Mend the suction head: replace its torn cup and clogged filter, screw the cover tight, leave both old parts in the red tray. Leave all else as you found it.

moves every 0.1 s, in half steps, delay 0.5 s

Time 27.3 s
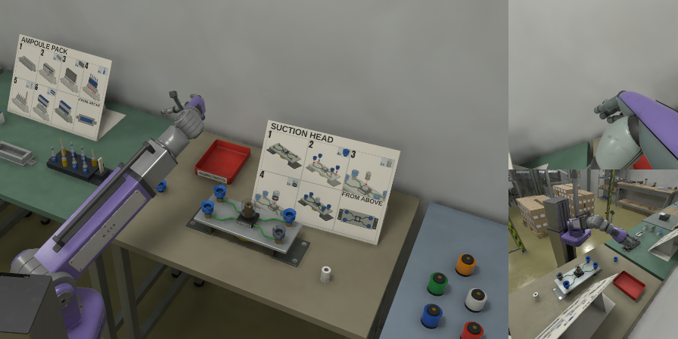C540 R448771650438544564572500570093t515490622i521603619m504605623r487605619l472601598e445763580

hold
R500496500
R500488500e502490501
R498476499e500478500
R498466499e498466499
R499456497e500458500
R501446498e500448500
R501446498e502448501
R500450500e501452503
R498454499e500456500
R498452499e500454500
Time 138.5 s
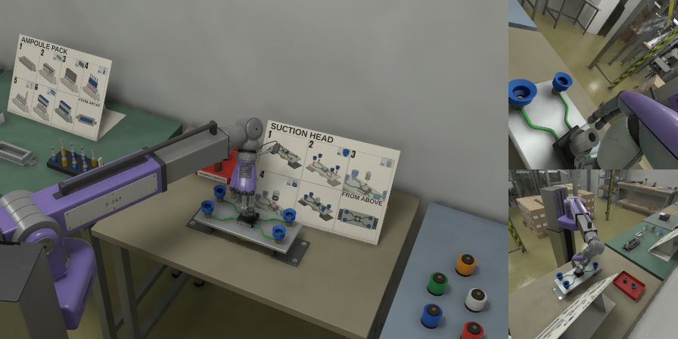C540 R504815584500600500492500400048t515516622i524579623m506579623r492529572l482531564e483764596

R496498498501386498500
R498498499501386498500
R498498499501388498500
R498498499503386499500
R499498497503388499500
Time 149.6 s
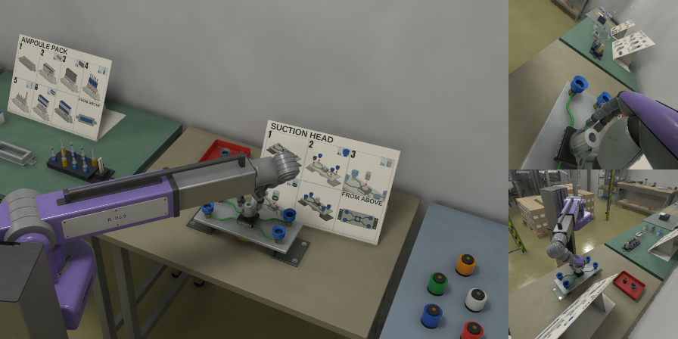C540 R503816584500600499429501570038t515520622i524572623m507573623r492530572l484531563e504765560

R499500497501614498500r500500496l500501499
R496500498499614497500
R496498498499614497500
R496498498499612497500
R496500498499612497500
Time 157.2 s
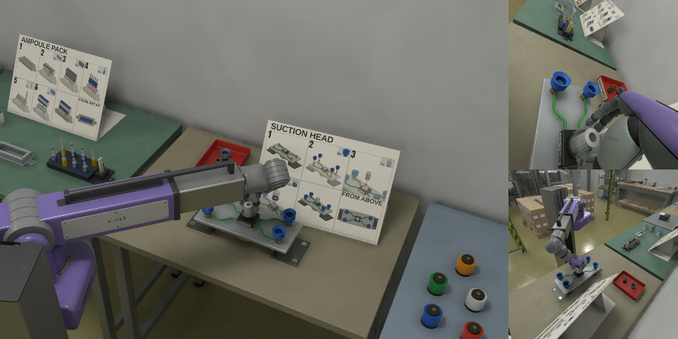C540 R504816584499600499458500591038t514520622i525572623m507573623r492529570l484531561e497765553

R496500498499608497500i497486498r500500497
R496500498499608497500
R496500498499606497500
R497500501499606497500
R497500501498606499500
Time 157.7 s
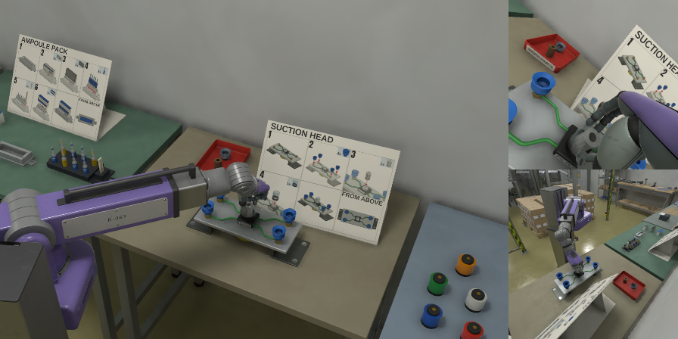C540 R504816584499600499550501587038t515520622i525573623m506573623r492529565l483531557e473765547

R498500499498608499500
R498500499498608499500
R497500501497608501500
R497500501497608501500
R498500499497608501500
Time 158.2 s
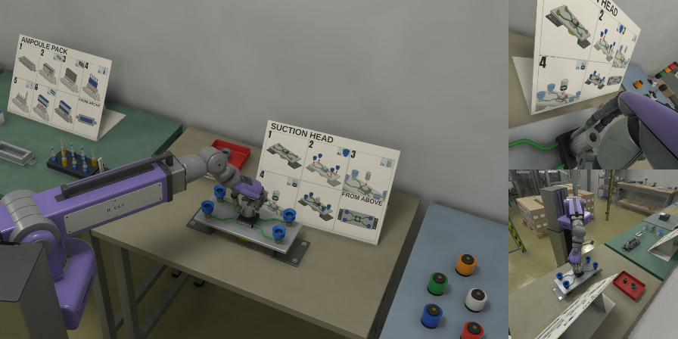C540 R504816584499600501600501510038t515520622i524573623m506573623r492529564l483531556e457765561

R498500499497608501500
R496500498496602503500t508523493
R496498500498568504500
Rt516522494
Rt519522494m499485496
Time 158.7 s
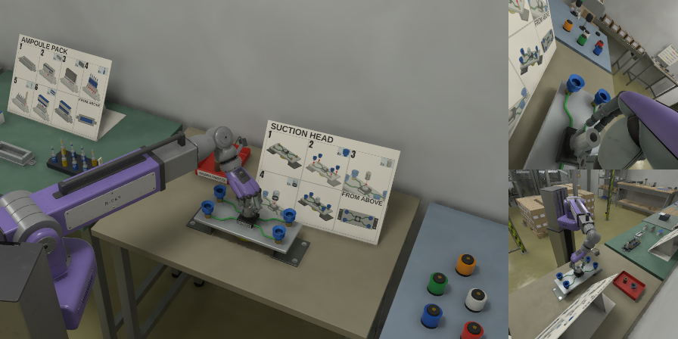C540 R504816584501600501566501424038t512520622i524572623m506573623r492529564l483531556e462765583

R497498501500502500500
Rt519522493i496486497m499487496
hold
Rt510512498i498493499m500494498r500500499
Rt499500500i500499500m501500500r500500501
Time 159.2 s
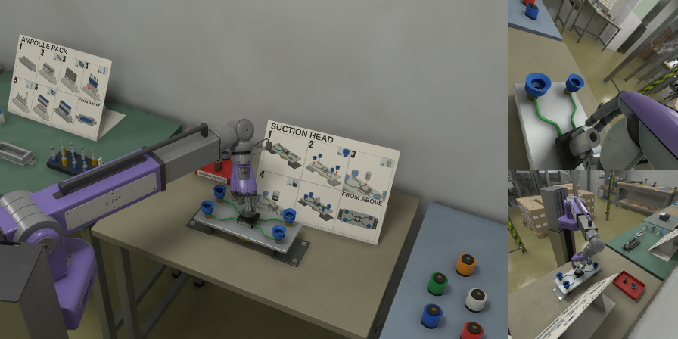C540 R504816584500600500514500401036t506522621i525572623m506573623r492529564l483531556e477765594

Rt499499500i501500500m500501500r499500500
Rt500499500i500501500r500500499
Rt501499500m500501500r500500499
Rt501499500i499501500
Rt501495500i500504500m500504500r500500501l500500501
Rt505493500i499509499m500508499r500500503l499500505
Rt506494501m500509500r499501509l500499507
Rt506497501i499504500m500504500l499501507
